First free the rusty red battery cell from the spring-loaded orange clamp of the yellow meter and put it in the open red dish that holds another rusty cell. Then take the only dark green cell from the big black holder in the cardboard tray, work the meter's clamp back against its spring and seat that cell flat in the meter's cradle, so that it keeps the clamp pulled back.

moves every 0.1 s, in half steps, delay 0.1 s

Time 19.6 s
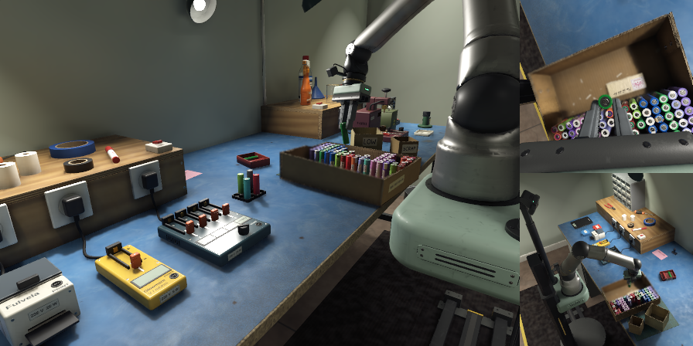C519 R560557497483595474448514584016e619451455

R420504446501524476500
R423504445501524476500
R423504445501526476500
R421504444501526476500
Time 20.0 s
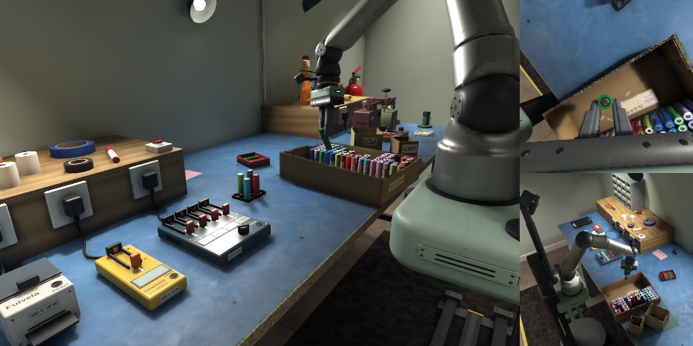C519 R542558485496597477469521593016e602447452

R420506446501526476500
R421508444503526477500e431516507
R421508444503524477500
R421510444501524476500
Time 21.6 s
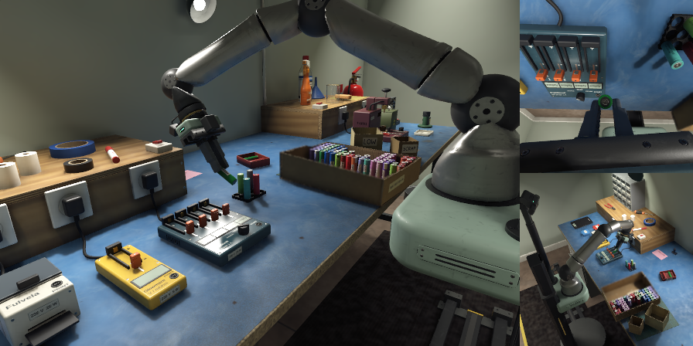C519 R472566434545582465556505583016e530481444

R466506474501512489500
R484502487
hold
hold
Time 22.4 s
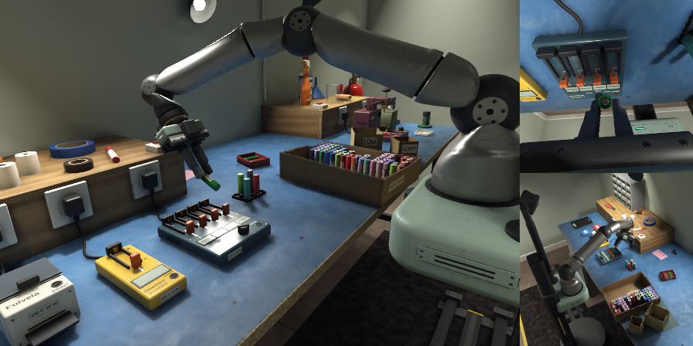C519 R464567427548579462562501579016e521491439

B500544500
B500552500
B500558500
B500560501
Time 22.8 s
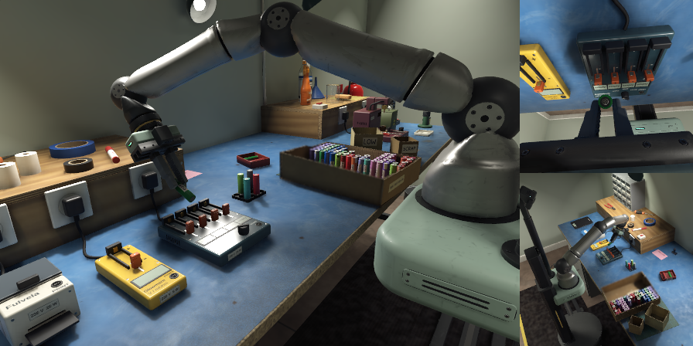C519 R451567411548579462562500579016e510491424

B500558501
B500554500
B500546500
B500536500
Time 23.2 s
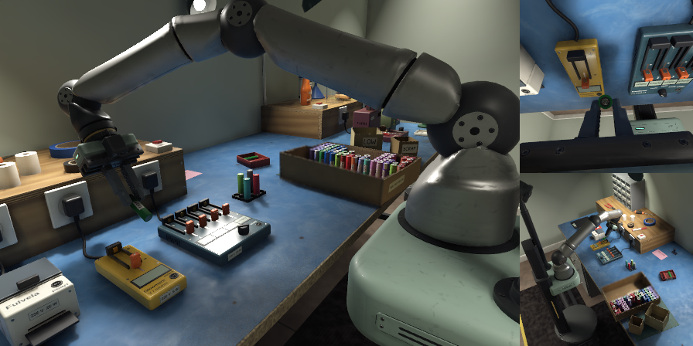C519 R435567391548579462561500579016e494491404

B500524500
B500510500
hold
hold
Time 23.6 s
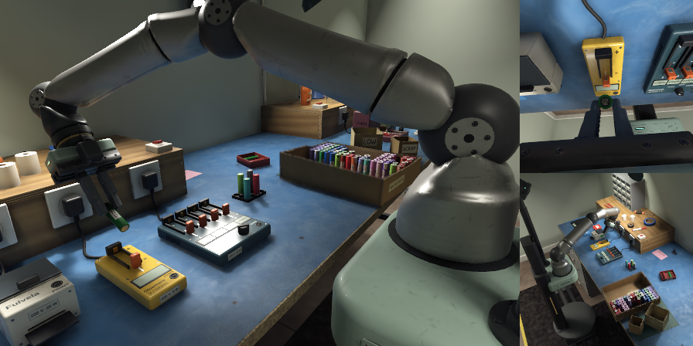C519 R430567383548579462561500579016e487491394

hold
hold
hold
R500516500499500497500
R498534499496500495500
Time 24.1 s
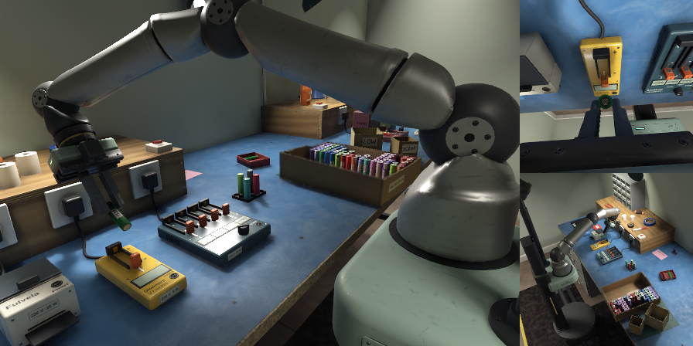C519 R430567384548579462561500579016e487491395

R496550498495500493500
R499554497495500493500
R503546495496500494500
R505532494
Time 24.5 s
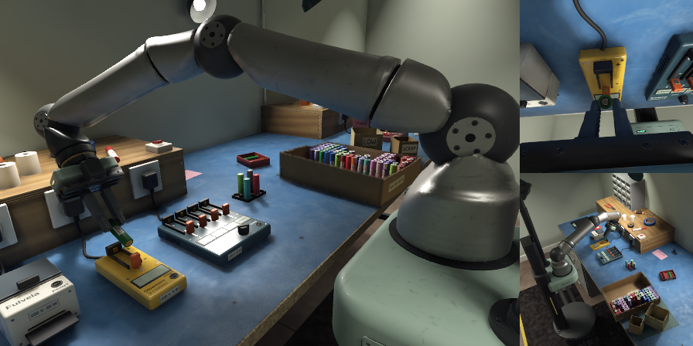C519 R430577384552575459562500579016e483501395

R509518491
R511510492
R511506492
R512510490
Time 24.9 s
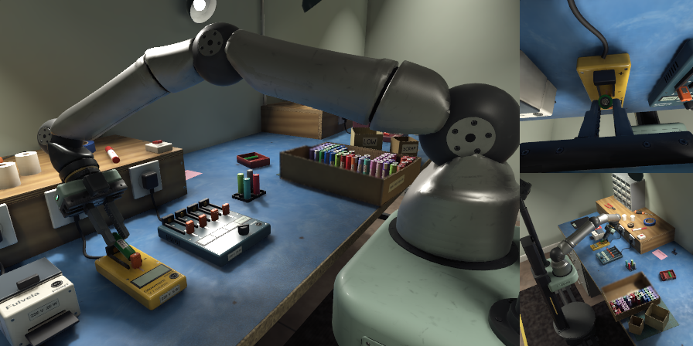C519 R432581382553574459562500579016e483502395

R508508493
R504510497
R500512500
R497512501
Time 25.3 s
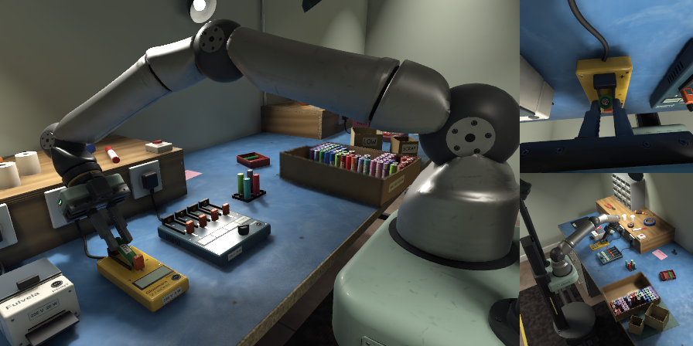C519 R433584381553575459562500579016e483501396

R497514501
R499514502
R499514502
R499516502
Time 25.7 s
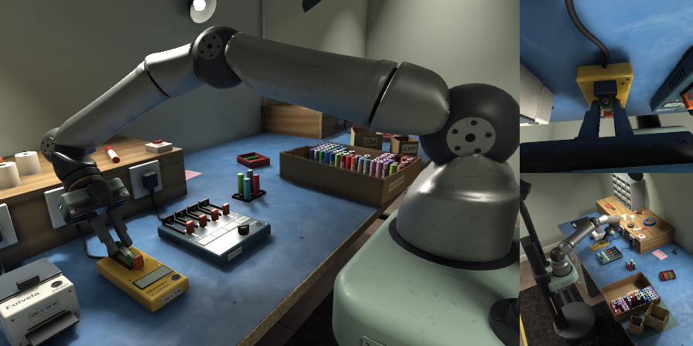C519 R432586381553574459562500579017e482503395

R499518502
hold
hold
R500506500502502501500
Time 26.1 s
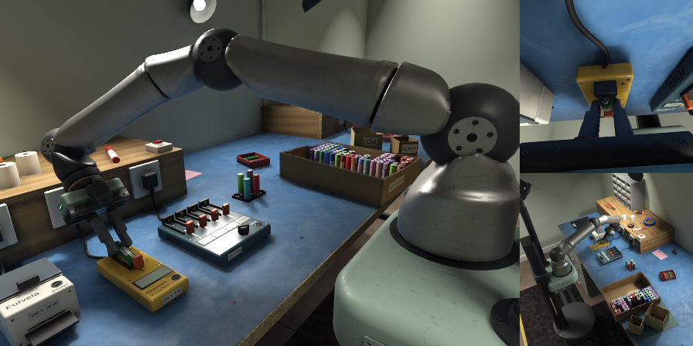C519 R432586381553574458561500579017e482504395

R501498498
R504494497
R506494496
R507498495
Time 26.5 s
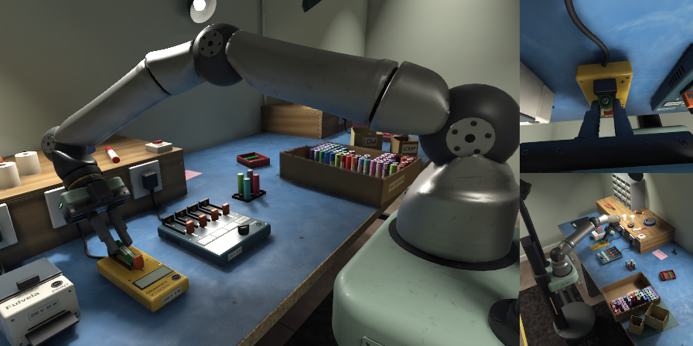C519 R433585381552575459562500578017e483502396

R505500496
R505504496
R504508497
R501508498
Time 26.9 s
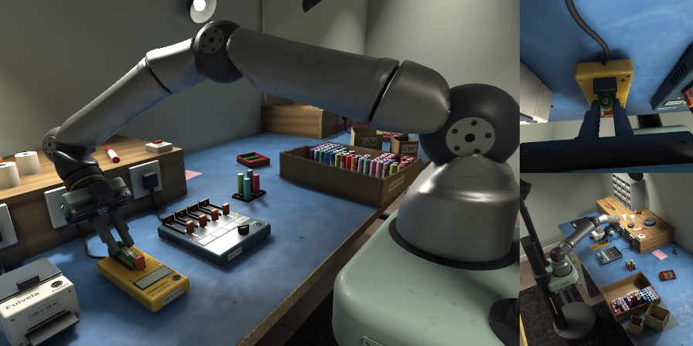C519 R434585380553574459562500578017e483501396

R500510500
R500514500
R500514500
hold
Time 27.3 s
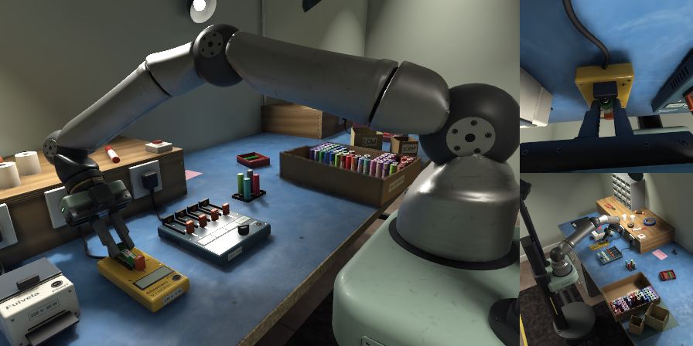C519 R433587381553574458562500578017e483503396

hold
hold
R500500500500500500500
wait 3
R500500500
hold
hold
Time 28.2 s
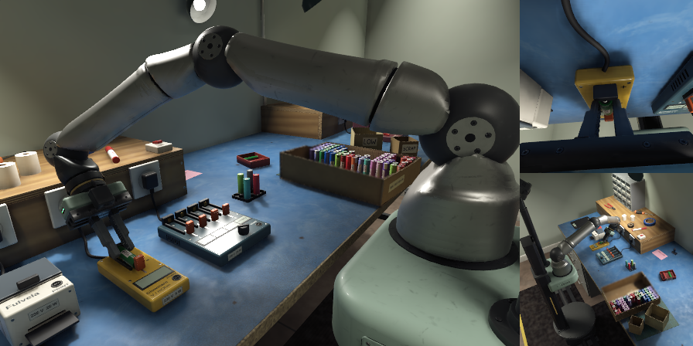C519 R433587381553574458562500578016e483503396

hold
R501500498500500500510
R501500498500500500508
hold
hold
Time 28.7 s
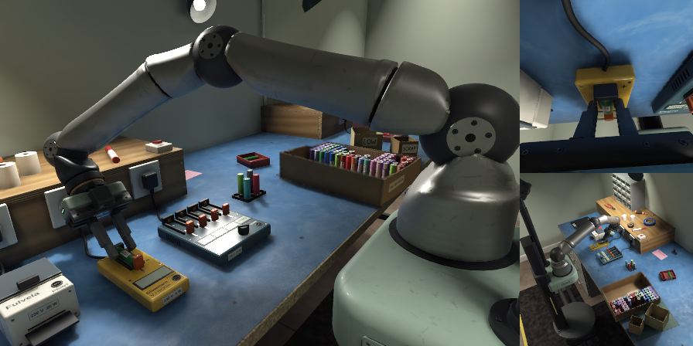C519 R433587381553574458562500578024e483503396

R499498502
R501490503
R501482503
R498478504
R498480504
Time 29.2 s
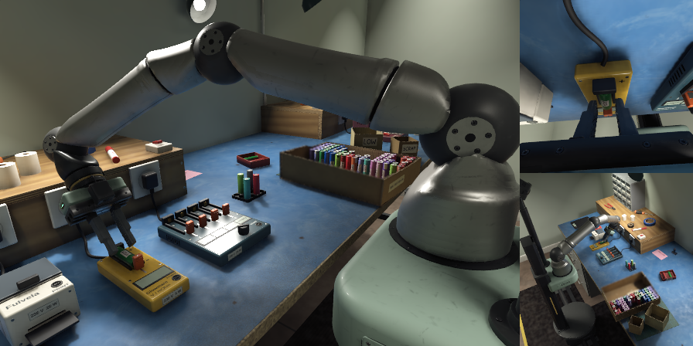C519 R433584381553574458562500578024e483502396

R499488502
hold
R500500500500500500483
R500500500
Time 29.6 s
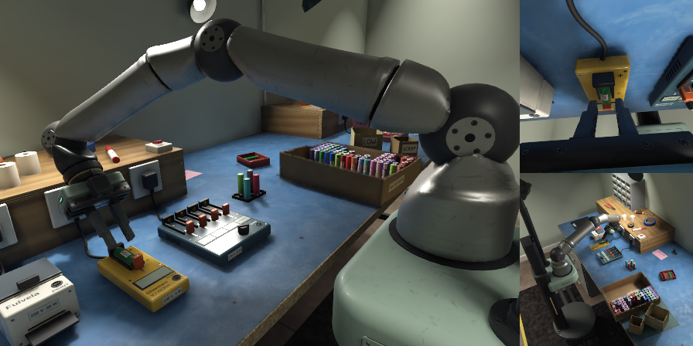C519 R433582381553574458562500578024e484500396

hold
hold
hold
R500504500
R500508500
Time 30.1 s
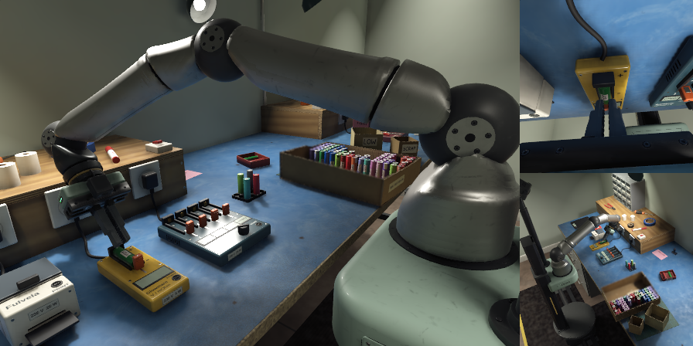C519 R433582381553574458562500578005e484500396

R500512500
R500514500
R500510500
R500506500
